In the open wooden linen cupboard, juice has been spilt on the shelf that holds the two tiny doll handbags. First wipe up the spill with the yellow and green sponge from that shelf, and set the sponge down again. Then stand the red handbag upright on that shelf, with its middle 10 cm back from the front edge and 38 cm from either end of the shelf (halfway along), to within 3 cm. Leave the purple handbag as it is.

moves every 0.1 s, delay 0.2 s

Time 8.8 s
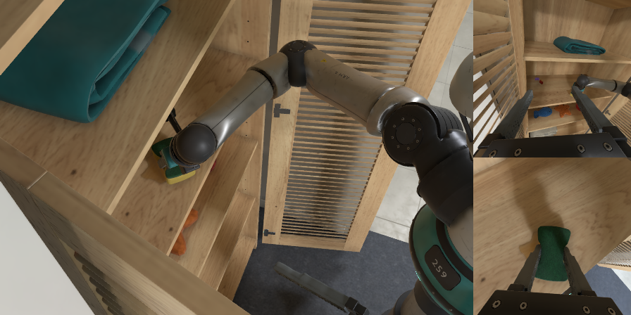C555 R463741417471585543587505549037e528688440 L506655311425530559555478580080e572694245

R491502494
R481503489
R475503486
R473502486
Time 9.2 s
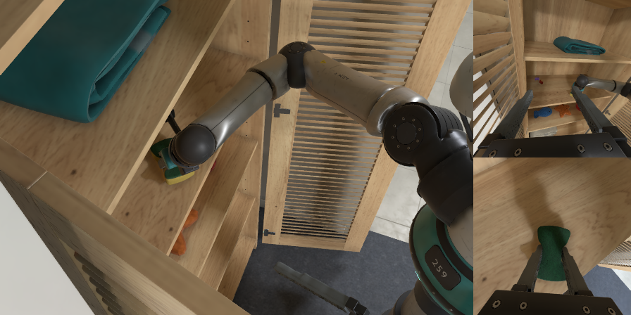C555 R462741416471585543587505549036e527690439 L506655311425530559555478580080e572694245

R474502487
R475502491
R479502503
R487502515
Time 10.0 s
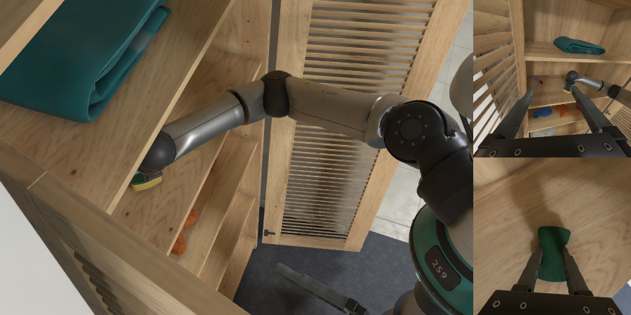C555 R446741414471586543587505550036e519695428 L505655311425530560555478580080e572694245

R526502515
R522502513
R514502508
hold
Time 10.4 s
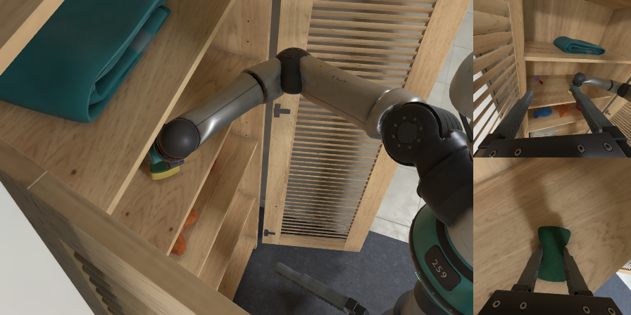C555 R455741420470585543587505550036e527689439 L506655311425530560555478580080e572694245

hold
hold
R507495511500504499500
R514488521500507499500
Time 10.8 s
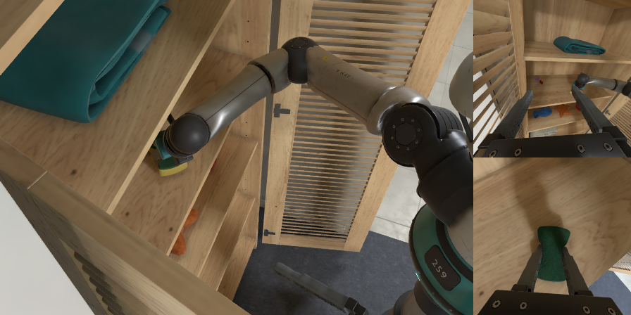C555 R459741423470585543587505550036e529687441 L505655311425530560555478580080e572694245

R521487534500512500500
R526491542500516500500
R528496546500517500500
R528499545500517500500
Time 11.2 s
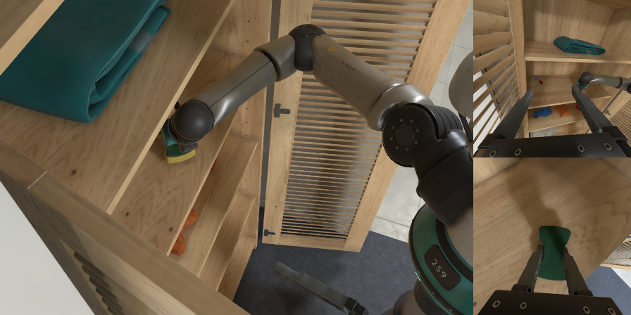C555 R465737431475585546591505540036e533680446 L505655311425530560555478580080e572694245

R526502542499516500500
R523505536499514499500e514479504
R516509525500510499500
R508511513500506500500
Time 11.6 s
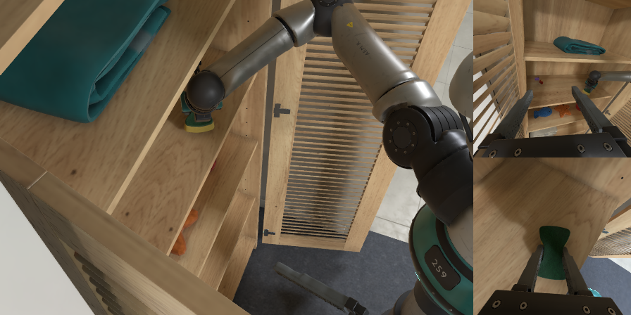C555 R477736451487586550599505516036e542663450 L506655311425530560555478580080e572694245

R504508506
hold
hold
hold
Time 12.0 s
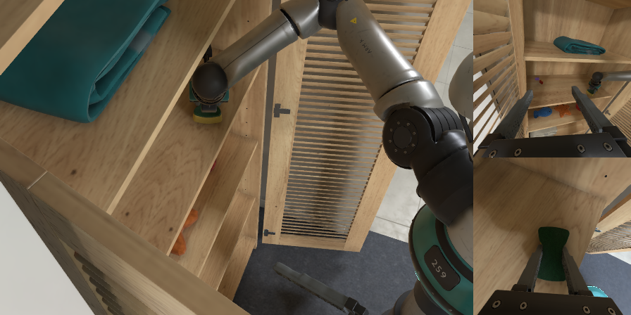C555 R481740458493586551600505506036e544661451 L505655311425530560555478580080e571694245

R500501501500500500540
R500501500500500500540
R500501500500500500539
hold
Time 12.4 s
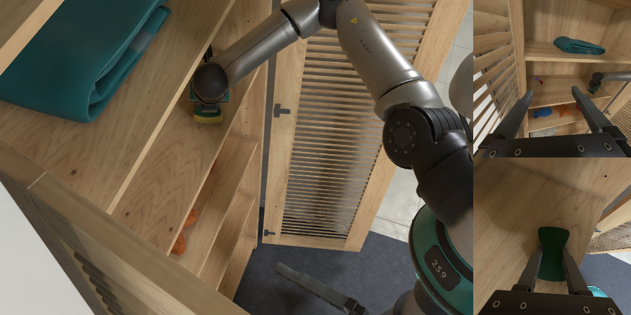C555 R481740458493586551600505506041e544661451 L505655311425530560555478580080e571694245

R500500500
hold
hold
hold
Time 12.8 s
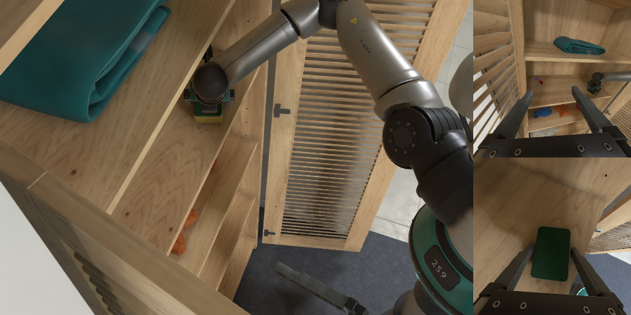C555 R482740458493586551600505506080e544661451 L505655311425530560555478580080e571694245

R500491499
R500482497
R501479493
R500481490500499500500
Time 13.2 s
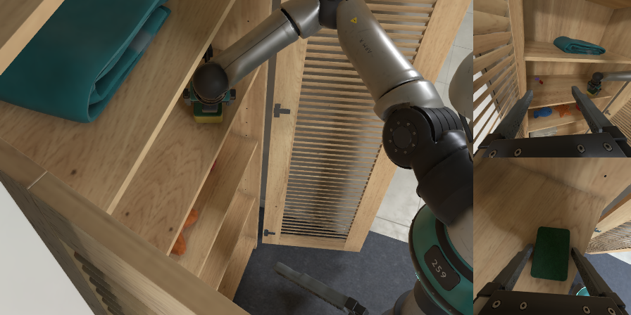C555 R482739458493586551600505506080e544660451 L505655311425530560555478580080e571694245

R494487484501495500500
R487493478503490501500
R482498472504485502500
R478500471504483503500
